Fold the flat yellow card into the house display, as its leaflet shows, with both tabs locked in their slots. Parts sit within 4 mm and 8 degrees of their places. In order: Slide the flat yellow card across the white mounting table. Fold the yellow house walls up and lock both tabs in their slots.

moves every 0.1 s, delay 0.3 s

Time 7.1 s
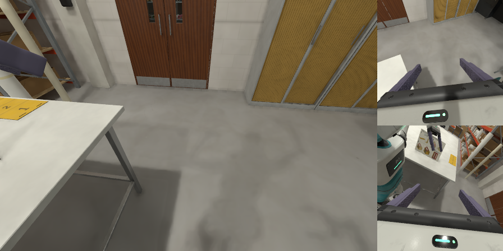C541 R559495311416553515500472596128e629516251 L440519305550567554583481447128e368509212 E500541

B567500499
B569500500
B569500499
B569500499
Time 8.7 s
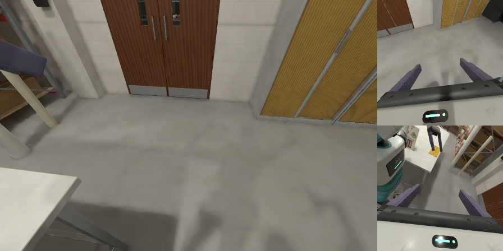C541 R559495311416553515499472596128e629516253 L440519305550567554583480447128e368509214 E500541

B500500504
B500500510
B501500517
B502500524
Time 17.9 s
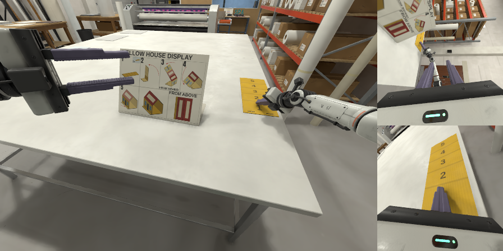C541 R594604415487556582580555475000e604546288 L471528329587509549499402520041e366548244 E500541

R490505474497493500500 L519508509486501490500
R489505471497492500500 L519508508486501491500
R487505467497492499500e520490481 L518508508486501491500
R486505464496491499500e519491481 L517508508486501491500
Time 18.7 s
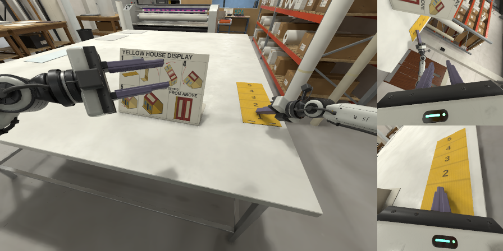C541 R585604392472559575584553490000e621538273 L488534336591502542474423559041e374556260 E500541

R484505459495489498500 L515509508486502491500
R484506459495489498500 L515510507486503492500
R484505459495489499500 L515510507485503492500
R484505459495489499500 L514510507485503492500
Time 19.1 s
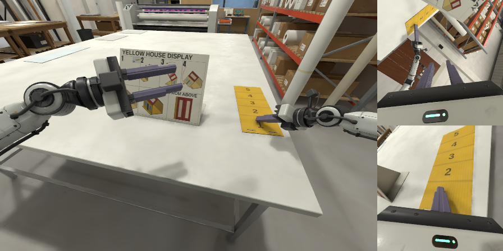C541 R579604376462562568586551501000e628537263 L495538340592498539467442575041e379560266 E500541

R484506458496489498500 L513509506486503492500
R485505459497489498500 L513509506486503492500
R485505459496489499500 L513510506485503493500
R484505459496489499500 L513511506485503493500
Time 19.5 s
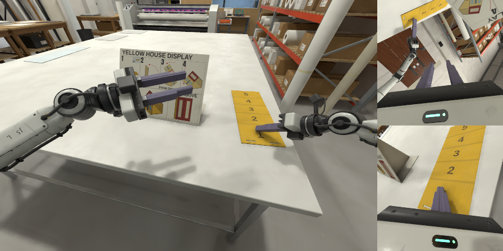C541 R572604359454565560586550512000e632537253 L501542343593495535465465587041e384565270 E500541

R484505458497489499500 L512510506485503493500
R485505458498489500500 L511511506485504493500
R485505458498489500500 L511511506486504493500
R484505459497489499500 L511511505485504493500
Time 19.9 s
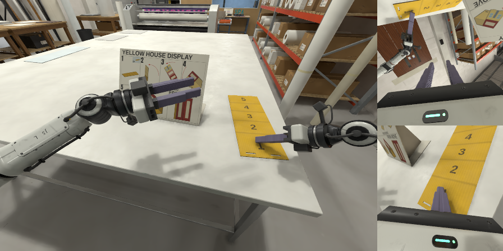C541 R566604342447567552584548524000e636538244 L507546345594492532467489594041e390570274 E500541

R484505458497489499500 L510511505485504493500
R485505458497489500500 L509512505485504493500
R485505458498489500500 L509511505485504494500
R485505458498489500500 L509511505485505494500
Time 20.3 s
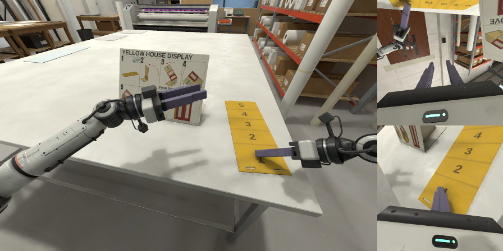C541 R560604326440568543580548536000e637539234 L512551347595488528474514595041e396575276 E500541

R485505458498489500500 L509512505485505494500
R485504458499490500500 L508513504485505494500
R485504457499490500500 L508512503485505494500
R485505458498490500500e499503482 L507513504485505495500
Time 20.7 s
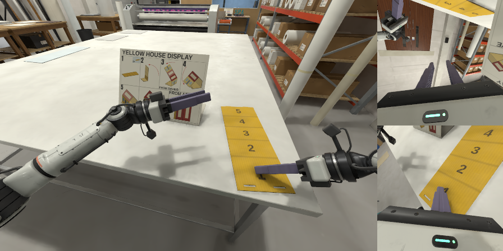C541 R554604309435568533574548547000e638539226 L516556350596485524483538591041e402578278 E500541

R486505461498490500500e499504487 L507513504485505495500e505503502
R487506465497490500500e499503491 L506512504485505495500e513506501
R490508471497492500500 L506512503485505495500e515507500
R492509478498494499500 L506514503485505495500
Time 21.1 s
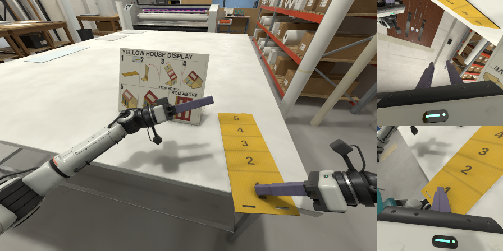C541 R548603293431568525567548557000e638539217 L519561351596482520494559580041e406580280 E500541

R495510486499496499500 L504515503485506495500
R497509494 L504513503486506495500
R499509498 L503511502488505496500
R500508499 L503508501490504497500
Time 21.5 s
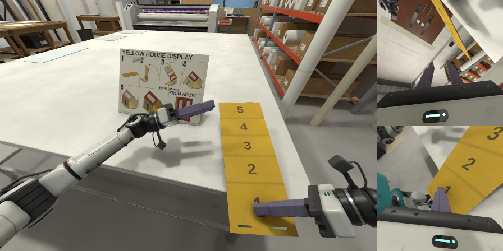C541 R545607284429568518562548562000e637540215 L521568352596478517506576565041e412583280 E500541

L501505501
hold
hold
hold
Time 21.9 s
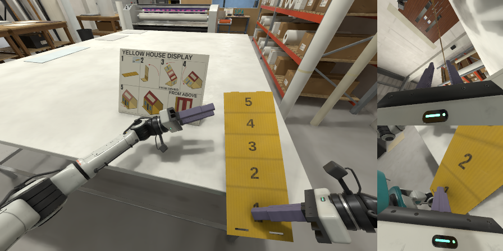C541 R545611283429568517562549562000e638540216 L522571353596476514513584553041e415584281 E500541

L512501503498499500500
L524500506497498499500
R501501501 L529499508497498499500
L528497508497498499476
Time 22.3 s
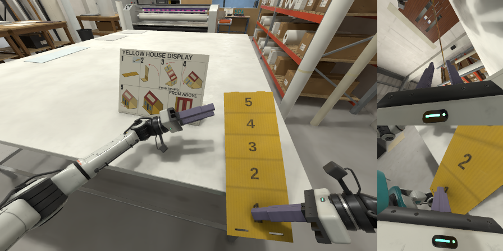C541 R545611283429568517562549562000e638540217 L522572353596476515513584553041e415584281 E500541

L524496506498498499500
L519497505
L510498502
R500500500 L503500501
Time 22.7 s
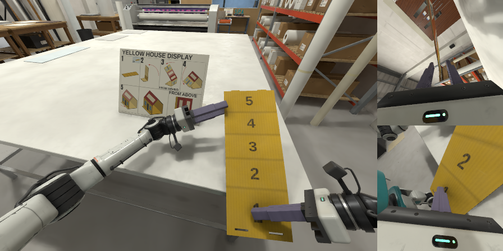C541 R545611283429568517562549562000e638540217 L536570357595475519513586549041e426584284 E500541

hold
L500500500500500500483
hold
R501499500 L500499500
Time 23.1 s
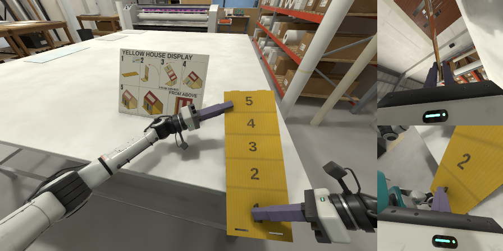C541 R545611283429568517562549562000e638540217 L538570357595475519513586549017e428584285 E500541

R508490499 L499495500501500500500
R515480499500499501500 L497488501503501500500
R518472502500497501500 L492472500506501500500
R519467507500495501500 L487458501509501500500
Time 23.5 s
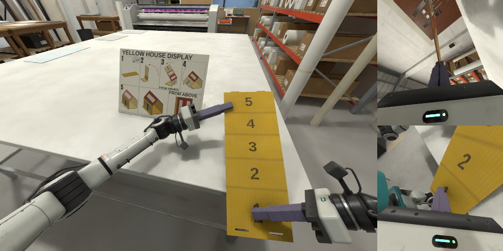C541 R546609283429568517562549562000e637540214 L538569357595475519513586549002e428583285 E500541

R516463514501492502500 L484451501510502500500
R512461520502489503540 L484450500511503499500
R508461527502487504540 L484454499511502499500
R503463532502485504540 L483458500511502499500
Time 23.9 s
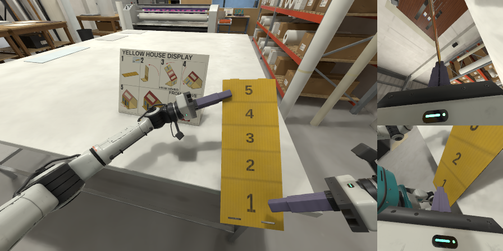C541 R554595286427567513556549566000e637541211 L533553358595473514514579559002e423576289 E500541

R498465536503485505540 L483461498511502499500
R495467538503486505533 L483465498511502500500
R491470540503488505500 L482469496511503500500e496487504
R488474540503490505500e485485553 L481472495511503500500
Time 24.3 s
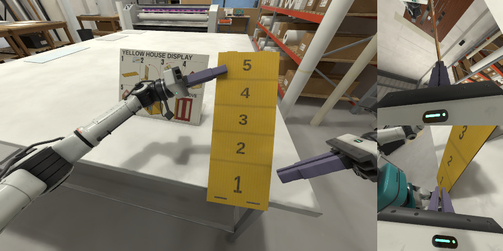C541 R556578299421562499538549578030e638537231 L526534357595471506516568572002e419567292 E500541

R488482533502493503500 L484479495510502500500
R490489524501497501500 L487483496508501499500
R494496513 L493492496505501499500
L498497498
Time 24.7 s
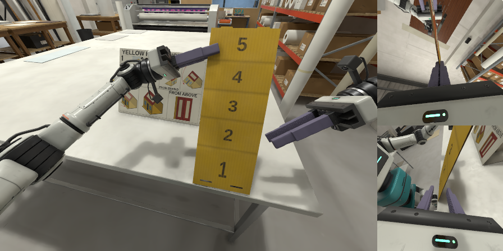C541 R552566316419557488521548585041e632531253 L518522355596471498519555581002e417561294 E500541

hold
R500500500501500501500
R500500500
R500500500500500500500
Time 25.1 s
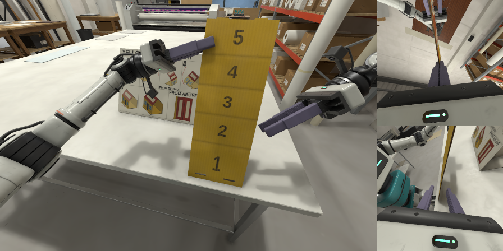C541 R550565319419557487520548585041e630530257 L517519354595471495520551583002e417560294 E500541

R498501500
R486504501501500499500
R475508503501500499475
R473510502
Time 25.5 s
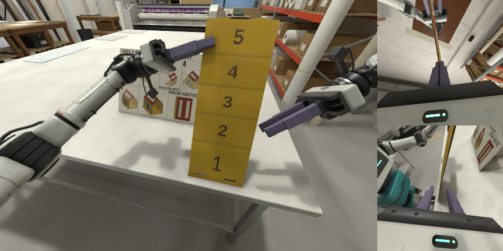C541 R550565319418556487520548585041e630531257 L517519354595471495520552583002e417560294 E500541

R479510500501501500500
R489506499501501500500
R497502499
hold
